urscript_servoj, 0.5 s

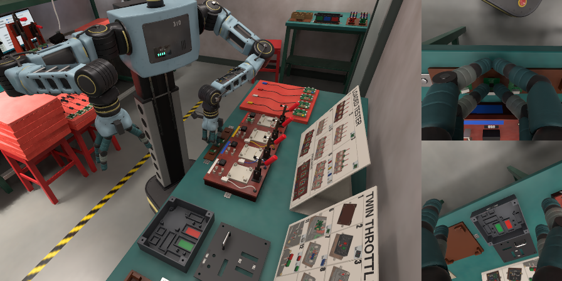R joints 80 79 -73 113 -89 97 123, 417 -360 258, 0 0 -100, 0 100 0, 112, tips 19 -66 131, 19 66 131, -19 66 131, -19 -66 131. L joints 62 22 -99 107 59 -81 25, 329 18 30, 0 1 -100, -42 91 1, 0, tips 19 8 131, 19 -7 131, -19 -10 132, -19 10 133. Torso joints 758. Base. Camera 981 -472 707, -62 46 -64, 62 78 -5
servoj([1.3882, 1.3853, -1.2673, 1.9691, -1.5534, 1.6975, 2.1509]) # right
rq_move(0) # right
set_thumb([0.019, -0.066, 0.131]) # right
set_index([0.019, 0.066, 0.131]) # right
set_middle([-0.019, 0.066, 0.131]) # right
set_ring([-0.019, -0.066, 0.131]) # right
servoj([1.0779, 0.3894, -1.7239, 1.8706, 1.0231, -1.4085, 0.4328]) # left
rq_move(255) # left
set_thumb([0.019, 0.008, 0.131]) # left
set_index([0.019, -0.007, 0.131]) # left
set_middle([-0.019, -0.010, 0.132]) # left
set_ring([-0.019, 0.010, 0.133]) # left
set_torso([0.758])
set_base([0.000, 0.000, 0.0000])

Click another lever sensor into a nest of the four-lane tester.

servoj([1.1101, 0.3958, -1.6897, 1.8915, 1.0668, -1.4447, 0.4241]) # left
set_thumb([0.019, 0.005, 0.130]) # left
set_index([0.019, -0.002, 0.129]) # left
set_middle([-0.019, -0.002, 0.129]) # left
set_ring([-0.019, 0.002, 0.129]) # left
